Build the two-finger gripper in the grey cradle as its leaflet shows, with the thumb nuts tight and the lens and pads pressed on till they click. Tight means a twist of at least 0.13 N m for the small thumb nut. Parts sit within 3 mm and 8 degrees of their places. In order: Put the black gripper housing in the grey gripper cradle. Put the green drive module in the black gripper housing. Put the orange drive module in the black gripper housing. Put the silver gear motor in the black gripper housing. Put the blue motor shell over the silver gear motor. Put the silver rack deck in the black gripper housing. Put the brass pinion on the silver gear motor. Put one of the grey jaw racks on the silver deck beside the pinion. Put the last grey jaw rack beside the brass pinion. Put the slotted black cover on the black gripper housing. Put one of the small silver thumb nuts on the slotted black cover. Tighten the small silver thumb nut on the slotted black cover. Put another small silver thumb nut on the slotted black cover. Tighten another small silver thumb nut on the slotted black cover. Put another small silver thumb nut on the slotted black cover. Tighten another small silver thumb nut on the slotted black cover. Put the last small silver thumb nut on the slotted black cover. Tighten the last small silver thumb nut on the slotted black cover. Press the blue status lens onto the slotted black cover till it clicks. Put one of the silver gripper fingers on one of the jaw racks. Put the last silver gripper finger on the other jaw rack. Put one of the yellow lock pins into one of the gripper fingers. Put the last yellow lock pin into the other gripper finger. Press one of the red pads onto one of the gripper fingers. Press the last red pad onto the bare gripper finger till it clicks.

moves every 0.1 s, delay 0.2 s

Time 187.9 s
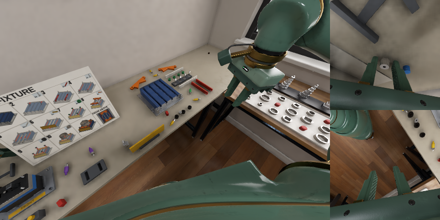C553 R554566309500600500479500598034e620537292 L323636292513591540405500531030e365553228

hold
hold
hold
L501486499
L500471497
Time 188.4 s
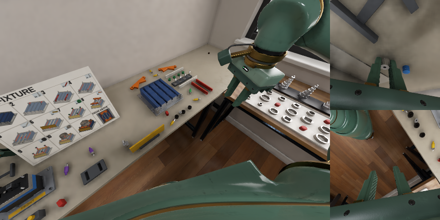C553 R554566309500600500479500598034e620537292 L323636292513591540405500531017e365553228

L497458490500498500500
L495452483500496500500
L496450479500494500500
L501452478500493500500
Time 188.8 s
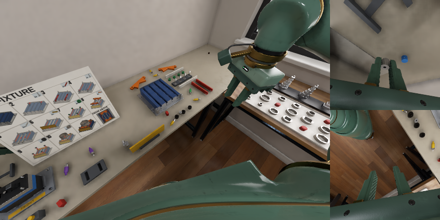C553 R554566309500600500479500598034e620536292 L323626290512591540404500529017e363547221

L514457476500492499500
L526464474500492499500
L535472472500492500500
L539480470499493499500
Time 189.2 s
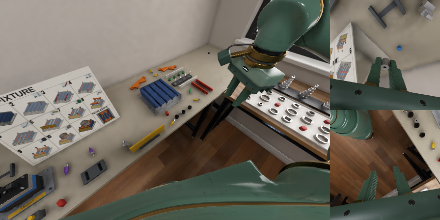C553 R554566309500600500479500598034e620536292 L324606281507591541402499519017e364539202

L540488467499496499500
L538495463500498499500
L534503459
L529511456e528495461
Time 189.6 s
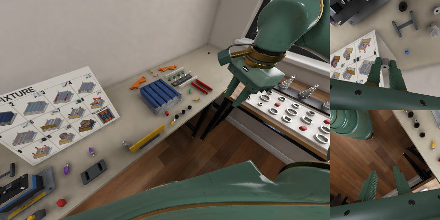C553 R554566309500600500479500598034e620537292 L340597268503591541400499509017e370534181

L524518457e528500465
L519522461
L514523471
L509521483
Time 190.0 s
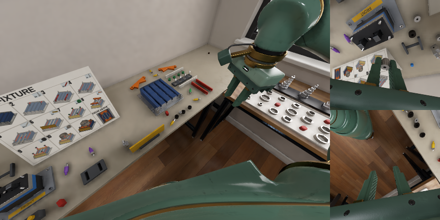C553 R554566309500600500479500598034e620536292 L352601250503591542400499508017e382532164

L505512492
L502504497
hold
hold
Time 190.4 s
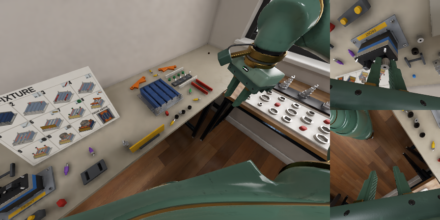C553 R554566309500600500479500598034e620537292 L356609241503591542400500508017e387532159

L501506500
L502512500
L502509500
hold
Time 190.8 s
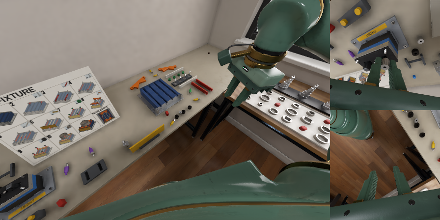C553 R554566309500600500479500598034e620537292 L357611241503591542400500508017e387533159

hold
hold
L500500500
L500501500
L500502500
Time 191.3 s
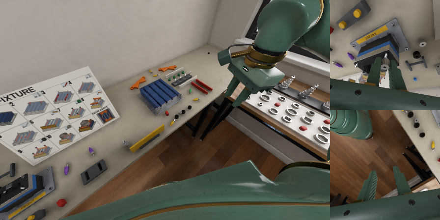C553 R554566309500600500479500598034e620537292 L357613241503591542400500508017e386533159

L500503500
L500503499e501505499
L500503499
L500503500
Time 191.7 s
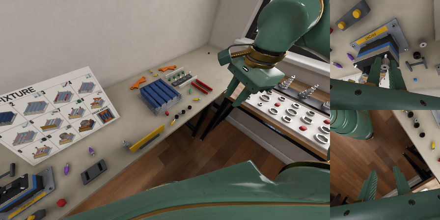C553 R554566309500600500479500598034e620537292 L357614241503591541400500508017e386533160

L500505500
L499505499
L500504499
L500500500
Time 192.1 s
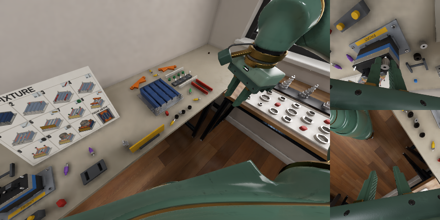C553 R554566309500600500479500598034e620536292 L357616241503591542400500508017e386535160

hold
hold
hold
hold
